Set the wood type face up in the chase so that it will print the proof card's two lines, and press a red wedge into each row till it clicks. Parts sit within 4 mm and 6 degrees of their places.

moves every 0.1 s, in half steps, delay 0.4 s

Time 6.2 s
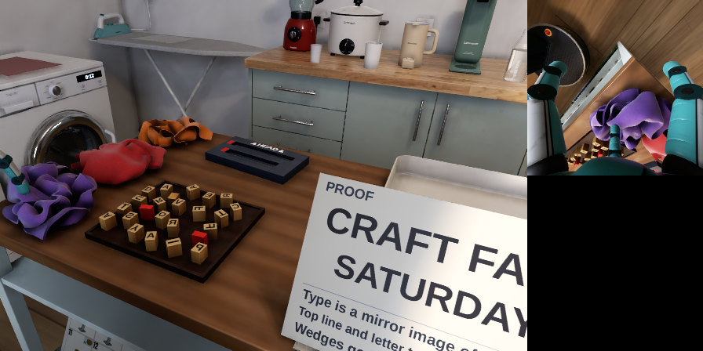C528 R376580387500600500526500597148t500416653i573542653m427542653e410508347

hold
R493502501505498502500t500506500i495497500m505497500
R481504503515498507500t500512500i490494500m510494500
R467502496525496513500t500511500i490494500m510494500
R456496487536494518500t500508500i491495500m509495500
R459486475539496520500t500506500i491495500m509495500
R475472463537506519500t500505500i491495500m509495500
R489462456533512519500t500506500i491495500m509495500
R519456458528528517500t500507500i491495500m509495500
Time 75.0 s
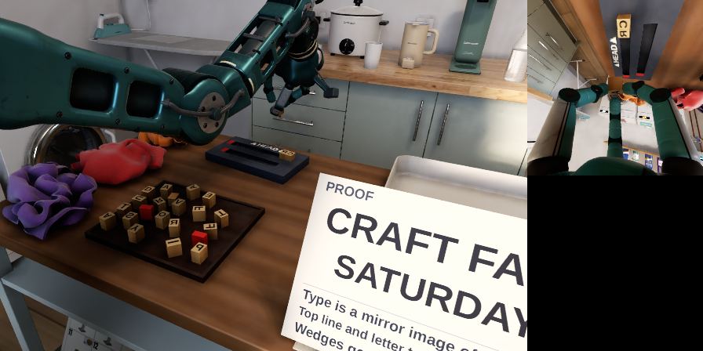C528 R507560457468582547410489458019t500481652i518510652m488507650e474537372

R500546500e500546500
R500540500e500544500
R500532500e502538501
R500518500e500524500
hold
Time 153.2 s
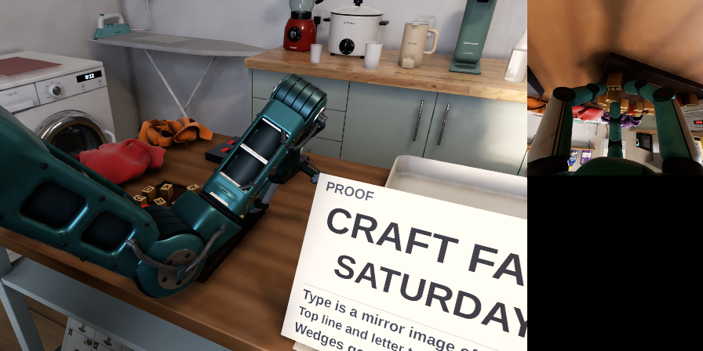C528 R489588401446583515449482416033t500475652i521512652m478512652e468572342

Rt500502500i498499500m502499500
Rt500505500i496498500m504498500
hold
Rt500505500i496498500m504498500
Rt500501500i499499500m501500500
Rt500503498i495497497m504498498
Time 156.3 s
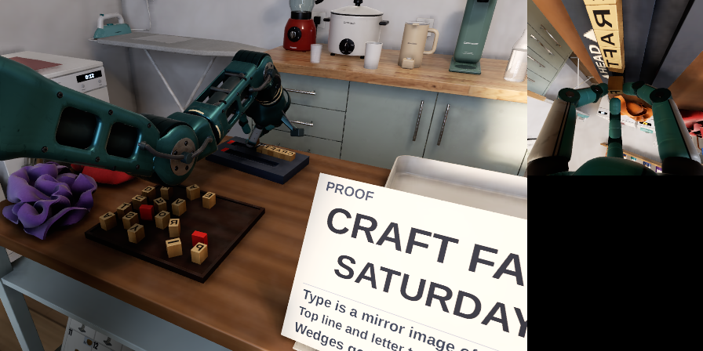C528 R493583465470579553410495457019t500481652i518510652m488507650e463551371

R503508497502502501500
R505514498504502502500
R505514498
hold
R497504497
R495502496499500502500
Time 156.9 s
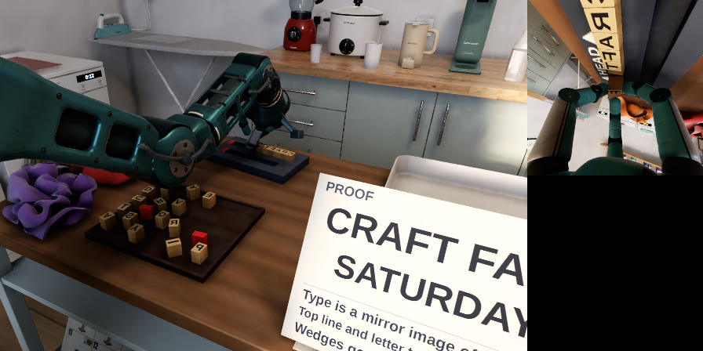C528 R493584465471579554409495458019t500481652i518510652m488507650e463552371

R498504499490500507500
R503506503482500512500
R506508505479500513500
R507508503482500512500
R508506501488500508500
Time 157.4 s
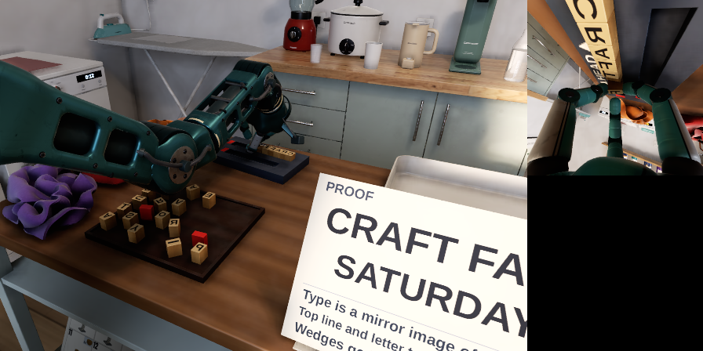C528 R493586465470578555409495458019t500481652i518510652m488507650e463554369

R507502499494500504500
hold
hold
R503502499498500499500
hold
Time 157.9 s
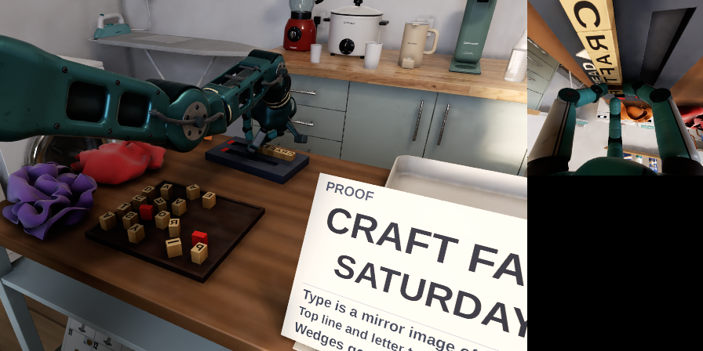C528 R494587466462582543411480460019t500481652i518510652m488507650e467539376

hold
Rt500503499i495498498
R501500498t500501499i498499499
R500500500t500499500i501500500
Rt500499500i501501500m499501500
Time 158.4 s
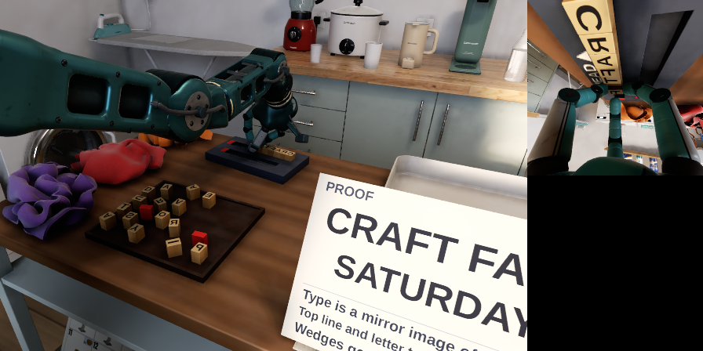C528 R494587466462582542411479460019t500481652i518510652m488507650e468537377

Rt500498500i502501500m498501500
R500498500t500498500i503501500m497502500
R500492500t500497500i504502500m497502500
R499484502m497502500
R497474501500508504500i501500500m495503502
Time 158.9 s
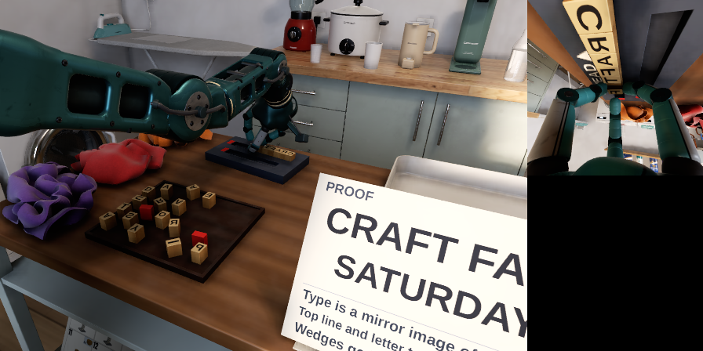C528 R494587466462583542411479460021t500479653i519511652m488507650e468537377

R498468499501518512500m495503502
R496474498504540526500
R496482498505562537500m497502501
R495488498506576546500
R494490499508582552500
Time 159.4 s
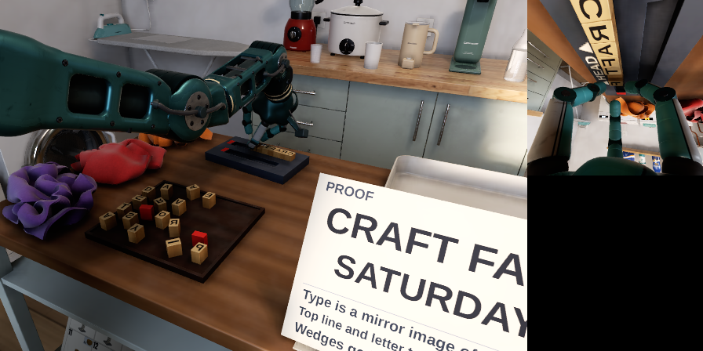C528 R494583466462582544410478464030t500476653i522513652m482510651e468537377

R493494501511586553500
R492494503513586554500
R490496502516584558500
R488496501518582558500
R486498496515580559500
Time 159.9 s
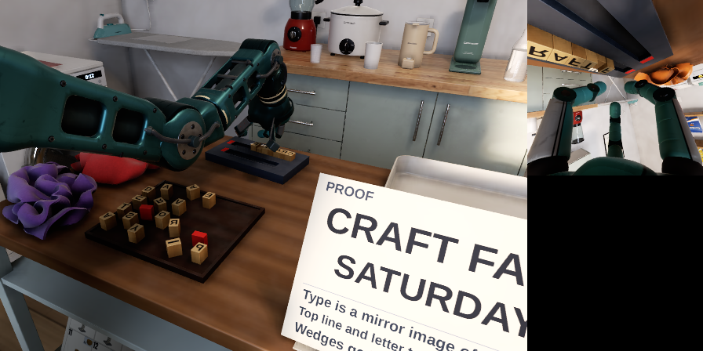C528 R493578466470565570419444516033t500476653i522513652m479512652e465546373

R486496492514578561500
R484496486514578566500
R482498481512576567500
R481498474508574569500
R477498468507574571500
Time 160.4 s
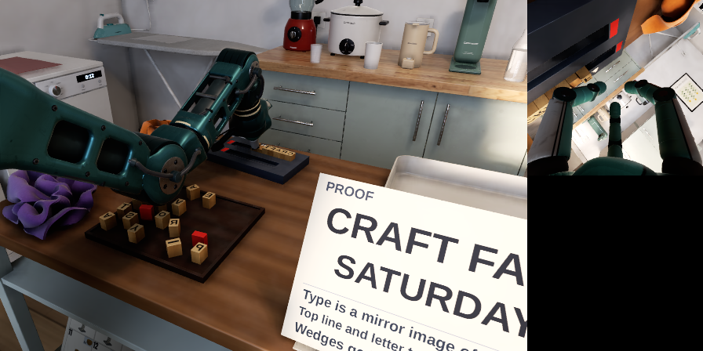C528 R491577466504546589484413546033t500476653i522513652m479512652e459557368

R474500460503572571500
R470500454500570574500
R466500448494568576500
R463500440492566577500
R462500428485564577500
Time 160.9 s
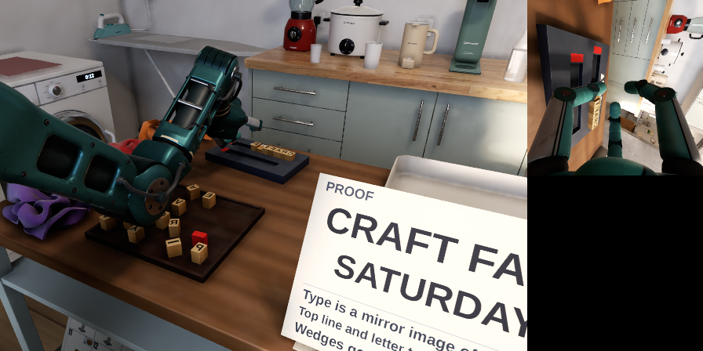C528 R486576459534551579563425521033t500476653i522513652m479512652e454563365

R462500419481564577500
R461498410475564576500
R463498402469560574500
R466498404467554564500
R472502411467546553500
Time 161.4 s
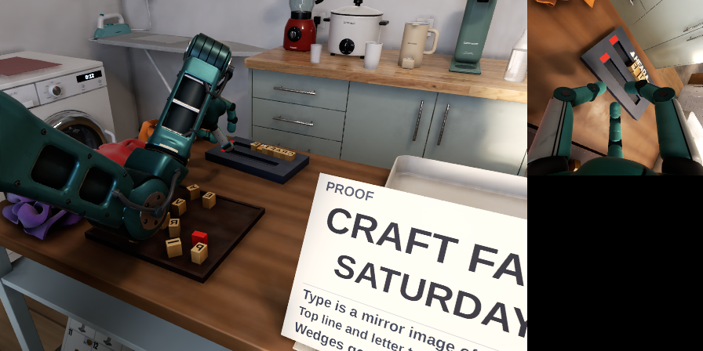C528 R477576443530580552595483473033t500476653i522513652m479512652e453567361

R476506430473534541500
R485508451480524526500
R492508474488512512500
R498508490496504505500
R501506498
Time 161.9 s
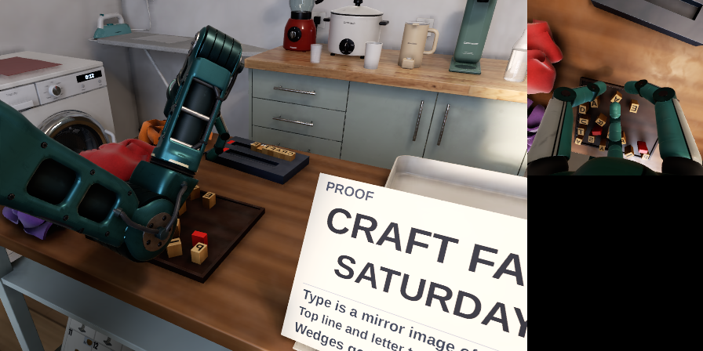C528 R467577418495598521569518430033t500476653i522513652m479512652e457570355

R502504501
hold
hold
hold
R496518505
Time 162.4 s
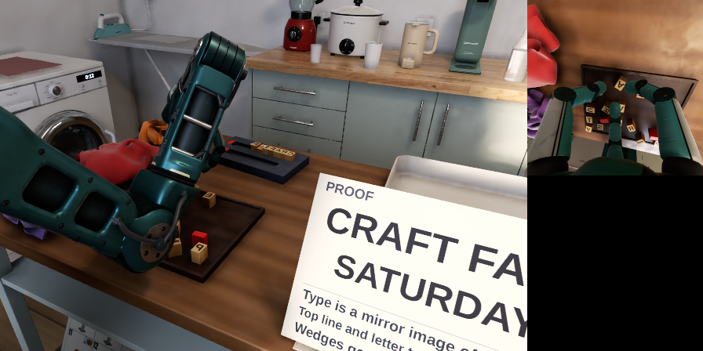C528 R465578413488598515562519424033t500476653i522513652m479512652e457572352

R494532508
R495538506
R498536504
R499530502500500500500
R498524499
R500514500
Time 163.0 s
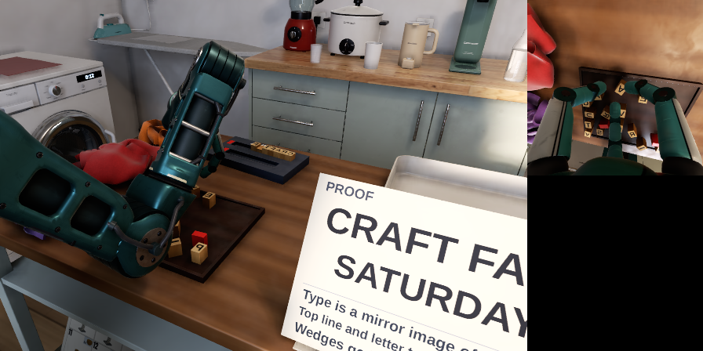C528 R464582414488598515562519424033t500476653i522513652m479512652e456573351

R500510500
hold
hold
hold
Rt500506500i496497500m504498500
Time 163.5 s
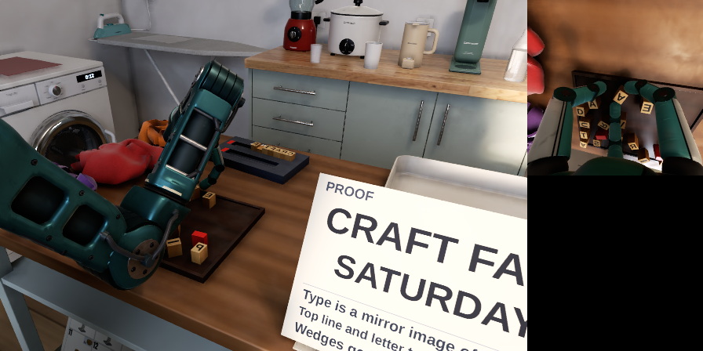C528 R464589414488598515562519424033t500476653i522513652m479512652e454575348

Ri492495500m508495500
Rt500506500i496498500m504498500
Ri499500500m501500500
Rt500503498i496497497m504498497
Rt500503498i493496497m506496497
hold
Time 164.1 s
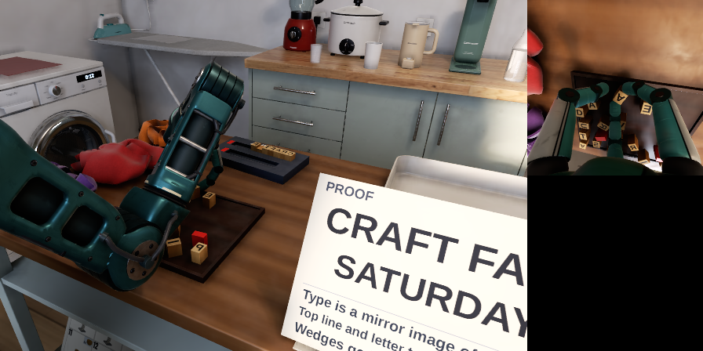C528 R464589414488598515562519424023t500481653i518510653m482510653e453576348

R500500500
R500494500
R500486500
R500470500
R501456503501498498500
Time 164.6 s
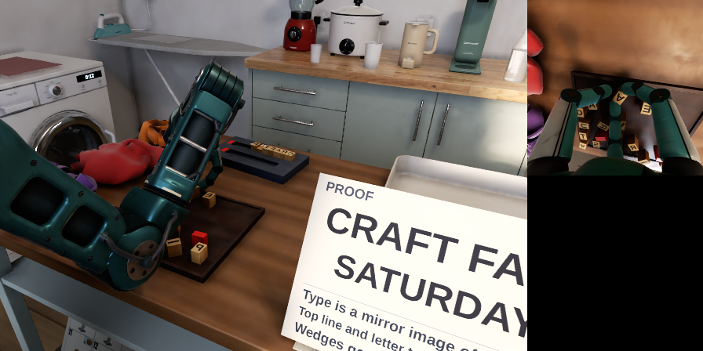C528 R464589414488598515562519424020t500485651i517510652m483510652e453576348

R505450509511490485500
R511456516520480470500
R516472523531464450500
R520488529537452433500
R522496525535444422500
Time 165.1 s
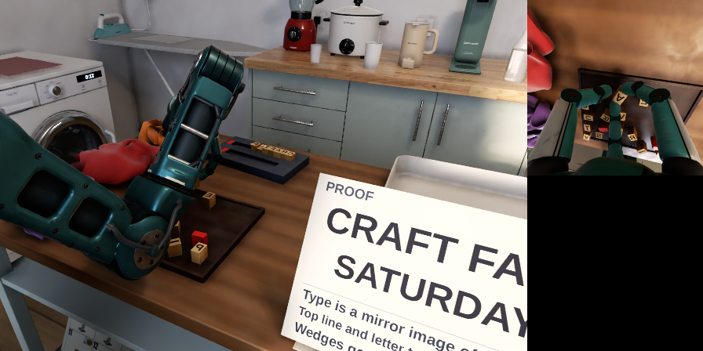C528 R464582415490598516563519425020t500485651i517510652m482510652e455574351

R524496520531442415500
R525496513525442415500
R526496510519442414500
R526496505509442412500
R526496501501442410500
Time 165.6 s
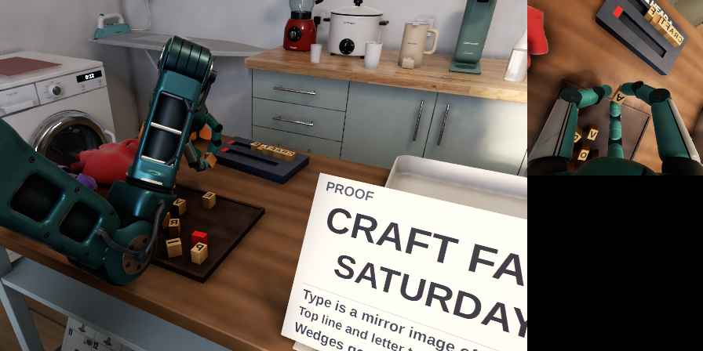C528 R470576422529584547591492459020t500485651i517510652m482510652e451576350

R523498497494442412500
R520498496487442413500
R516500494479442414500
R514500493472440415500
R515500491464440418500
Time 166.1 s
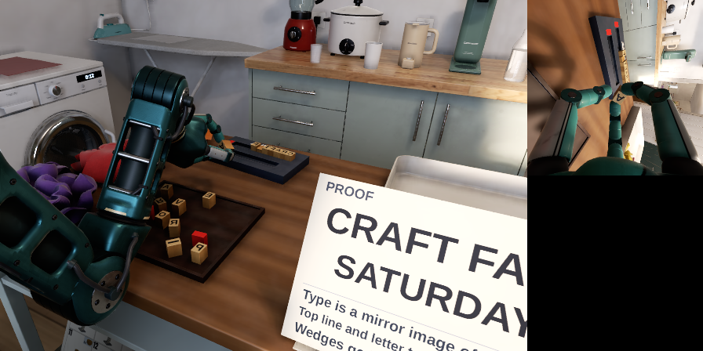C528 R478574424547545576569427501020t500485651i517510652m482510652e443582340

R514500489458440422500
R515502487454442427500
R515502485449442429500
R514502482443440433500
R512504477436442438500
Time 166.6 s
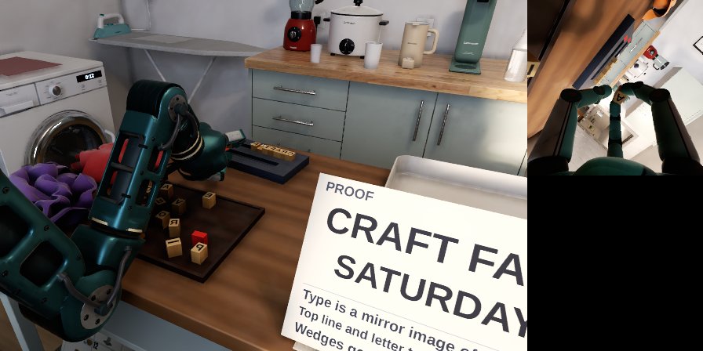C528 R482574422529535589489409540020t500485651i517510652m482510652e442584336

R510506474431442445500
R508506473428442450500
R504504471426440456500
R501504470421438460500
R496506470421440467500
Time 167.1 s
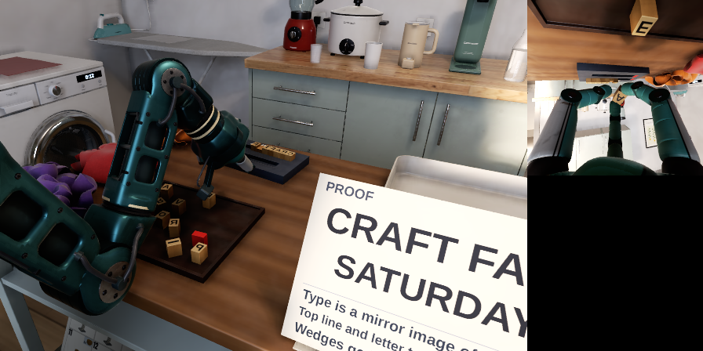C528 R485575417513566574421462548020t500485651i517510652m482510652e445581342

R492510470425446473500
R492526474442460483500
R495544482465476491500
R498552490484490497500
R500548496
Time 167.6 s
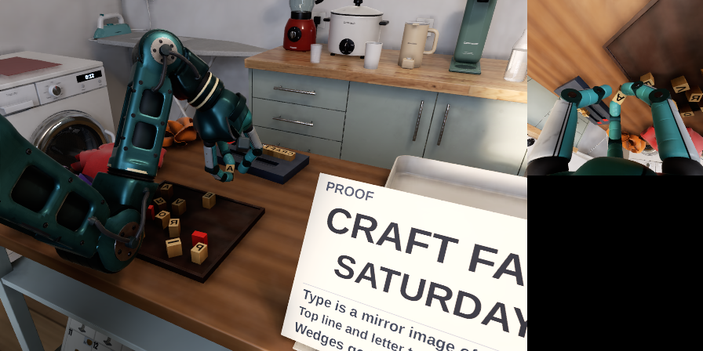C528 R486577407515596523401515504020t500485651i517510652m483510652e445575354

R500532500
R500518500
R500508500
hold
hold
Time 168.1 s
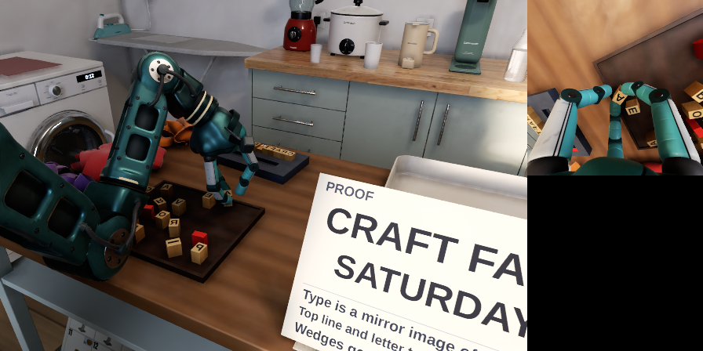C528 R485588404519598502403519484020t500485651i517510652m483510652e442577352

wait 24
Ri495497498m505497498
R502500501t500496501i499499499m501499499
Rt500492502i503502500m497501500
Rt500491501i504502500m496502500
R502498501i504502500
Rt500497500
R500492500
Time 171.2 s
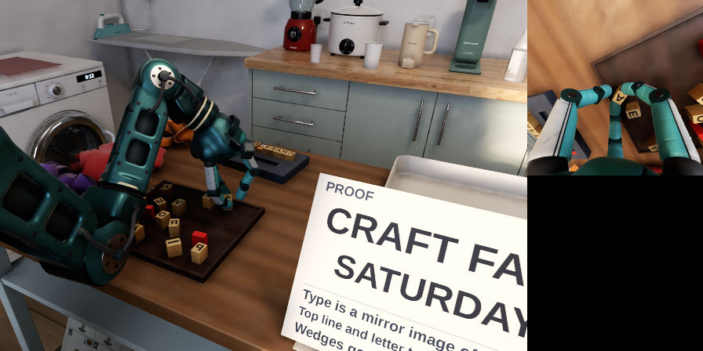C528 R485589404519598503403519485021t500484651i517510652m482510652e442577350

R500484500
R500468500
R501458498501496503500
R502462496509478513500
R502478495518458523500
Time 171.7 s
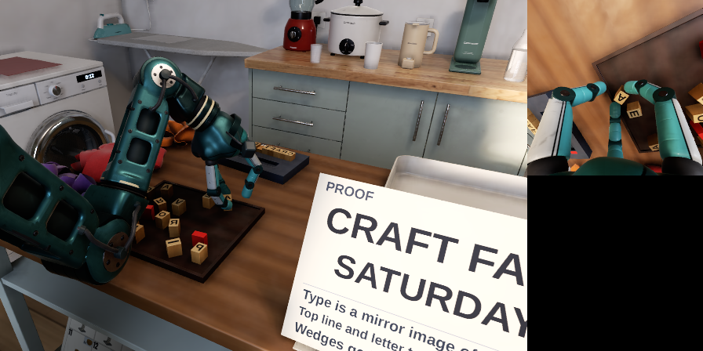C528 R485588404519598503403519485033t500475652i522513652m479512652e442577351

R503488493523446532500
R505490494522442538500
R506492496519440541500
R506494496516440542500i499500500
R506494496512444542500
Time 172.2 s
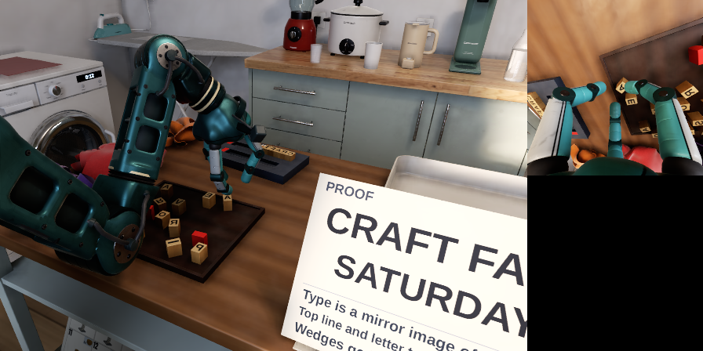C528 R485580404509599511405512471033t500475652i522513652m478512652e447575352

R507496499509448539500
R506500501505458533500
R504504500503470523500
R502506501501484513500
R500506500
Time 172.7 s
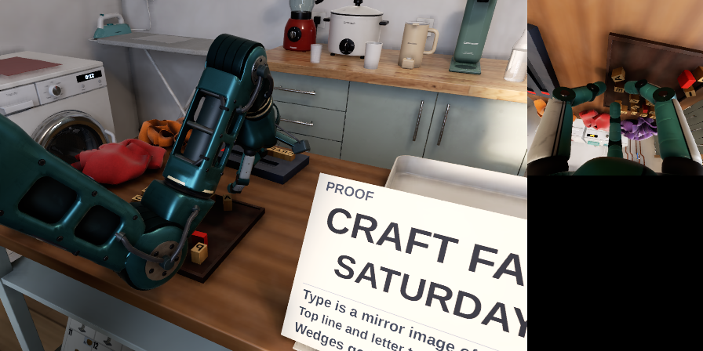C528 R485578403470593521429492430033t500475652i522513652m478512652e463572346

R500506500
hold
hold
hold
R486516502
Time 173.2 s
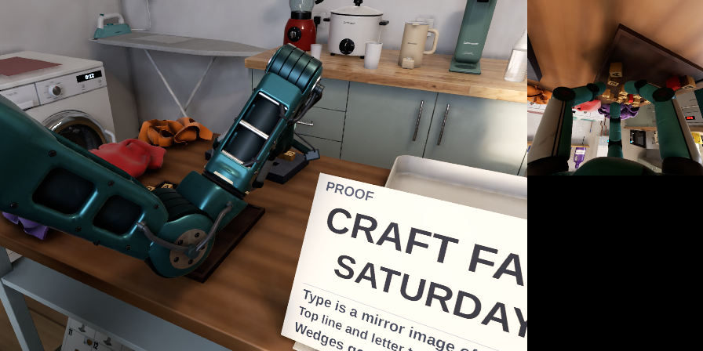C528 R486578403445583511454481413033t500475652i521512652m478512652e471568346

R474530504
R477536503
R488532503
R496528500
R500522500
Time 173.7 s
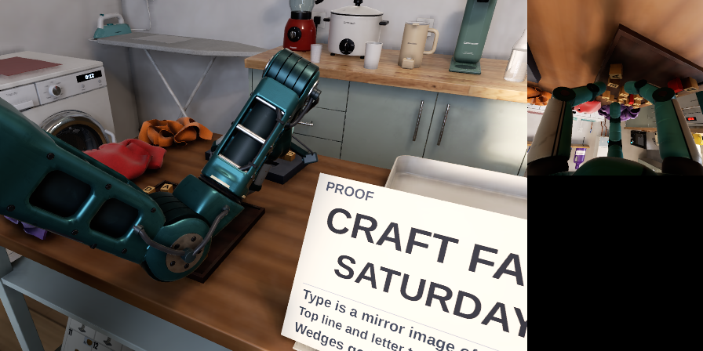C528 R484581403446583511454481413033t500475652i521512652m478512652e470569346

R500516500
R500510500
hold
hold
hold
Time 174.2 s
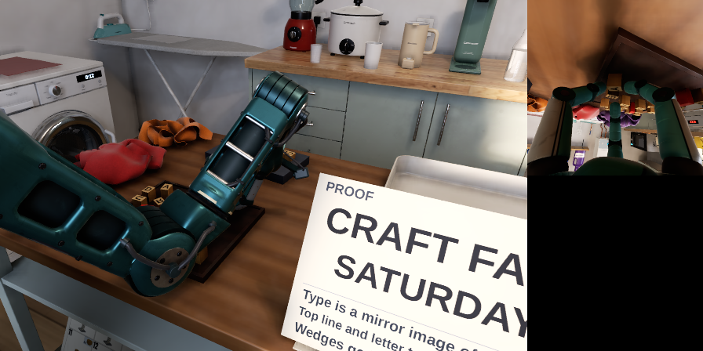C528 R482588403446583511454481413033t500475652i521512652m478512652e465573344

Rt500505500i496498500m504498500
hold
Rt500505500i496497500m504498500
Rt500499500i499500500m504498500
Rt500502499i496498498m502499499
Rt500505498i493496497m505497498
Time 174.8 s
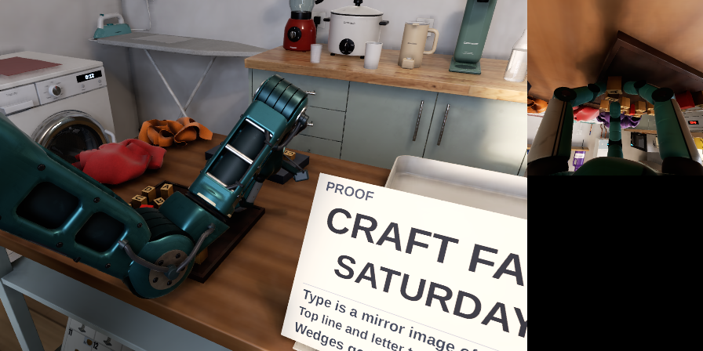C528 R482589403446583511454481413029t500478652i520511653m480512652e465573343

R500498500t500506498
R500492500t500506498m503498498
R500480500
R500466500
R501454507500502500500
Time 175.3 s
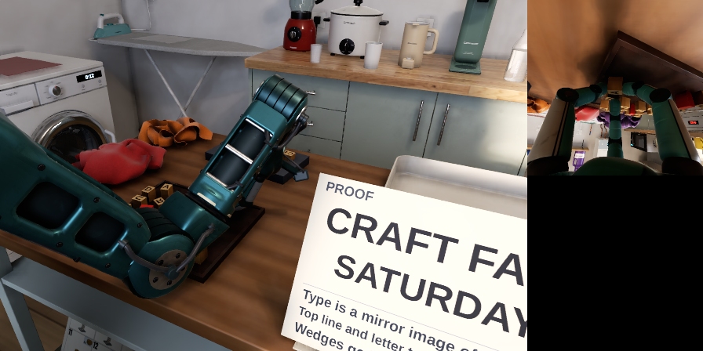C528 R482589403446583511454481413021t500480652i517510652m486508651e465573343

R502446521502506501500
R504448546504512500500
R509456578504522500500
R513464602506530501500
R513468613509534500500
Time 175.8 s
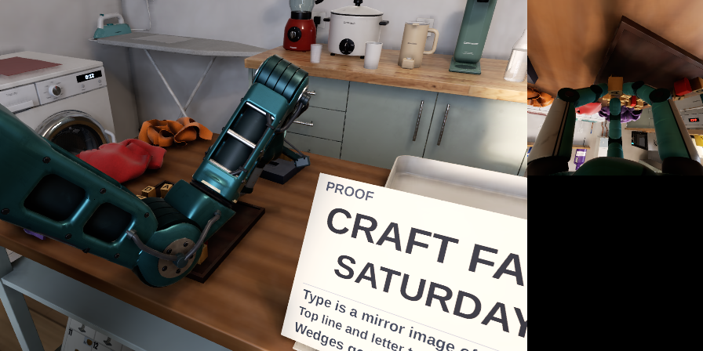C528 R482581404446583512453482414019t500480652i518510652m488507649e467571345

R514468616510536498500
R513468618509536495500
R514470616509536495500
R512472615511536496500
R512476606508532497500
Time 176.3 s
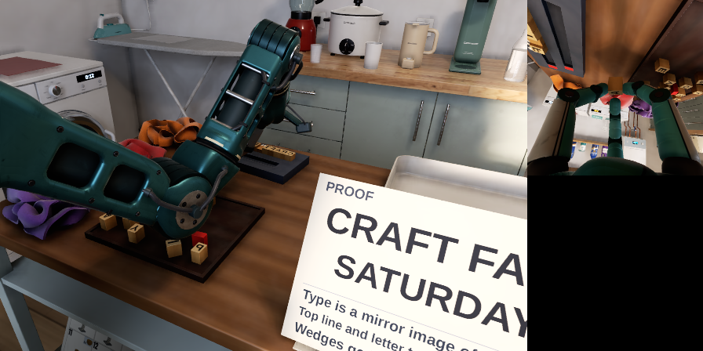C528 R485570428450582529434486426019t500480652i518510653m488507649e469562357

R511482593506528496500
R509488572506524496500
R507494553506518496500
R503498532503510497500
hold
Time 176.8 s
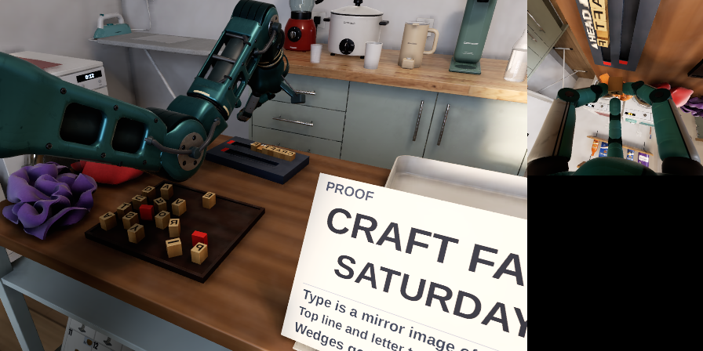C528 R488562457463581547415492447019t500480652i518510653m488507649e466549371

R501500503
hold
hold
R500506500
R500518500e498520499
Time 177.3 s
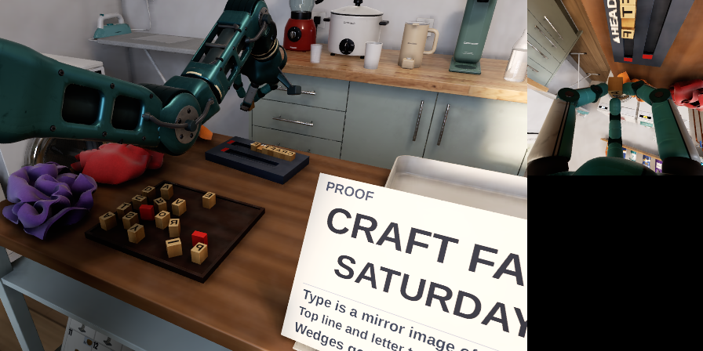C528 R490561467470580552410495456019t500480652i518510653m488507649e464542377

R500534500e498538499
R500548500e498550499
R500554500e499552497
R500558500e497554497
R500554500e499552497
R500544500e498548499
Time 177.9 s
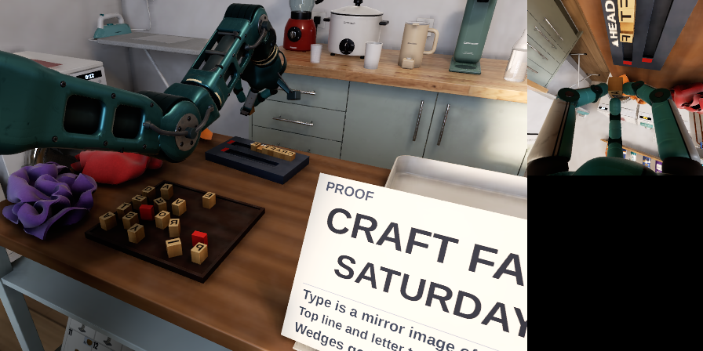C528 R490565467470580552410495457019t500480652i518510653m488507649e464546377

R500532500e501540503
Re501518503
hold
hold
hold
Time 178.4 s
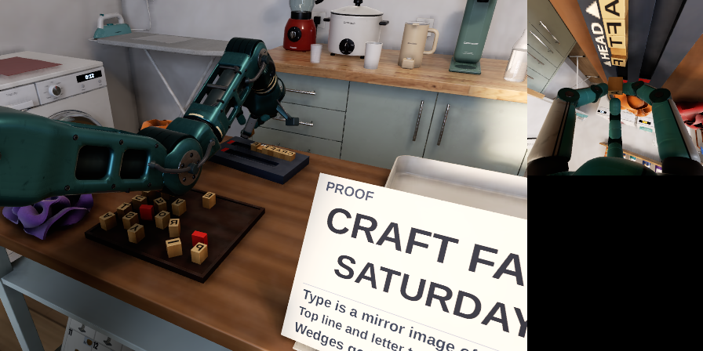C528 R490579467470580552410495457019t500480652i518510653m488507649e463559376

hold
R501510498502506501500
R501518498504510500500
R501524498
R500526500
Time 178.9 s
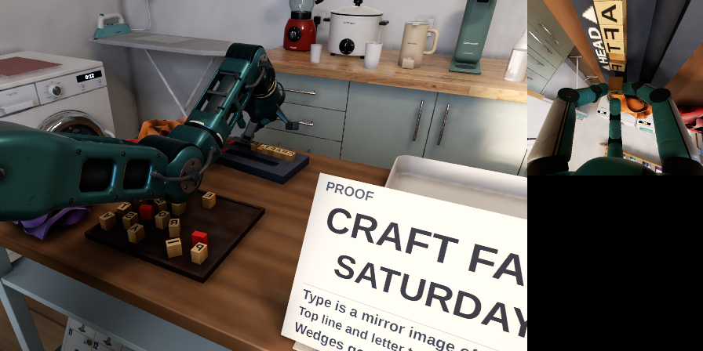C528 R490580467470580552410495456019t500480652i518510653m488507649e464562377

R500522500
hold
R499504497
R498502495499500502500
R498504499490500507500
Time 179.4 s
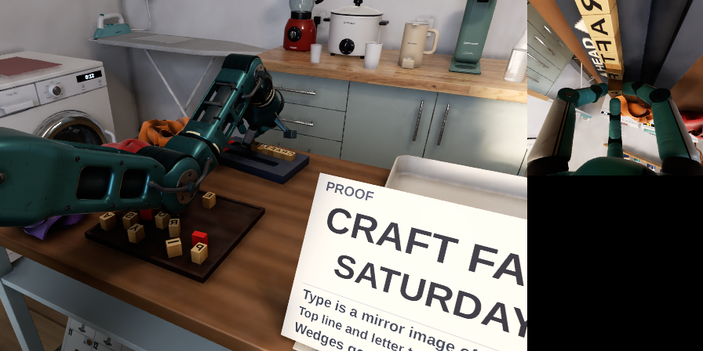C528 R490584467473579555408496460019t500480652i518510653m488507649e462566375

R502506505482500512500
R506508507479500513500
R507508503482500512500
R507506499488500508500
R508504497492500503500
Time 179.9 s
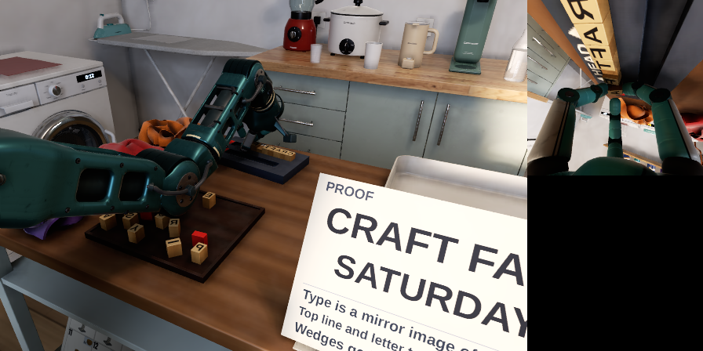C528 R490586467472579555408495460019t500480652i518510652m488507649e463565375

hold
hold
hold
Rt500502499i497498499
R501500498500500500500t500501500i499500500
